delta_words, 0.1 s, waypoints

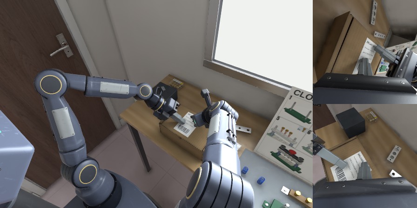R 110 646 491, -23 79 57, 92 -1 38, 0. L 40 648 478, 69 69 -20, 66 -72 -21, 0. Base. Camera 745, -8 74 67, 99 11 0

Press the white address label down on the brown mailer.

R down 3 tipnear 1 open 1 L left 23 down 3 near 27 tipnear 1 tipleft 1 open 1 B500500500
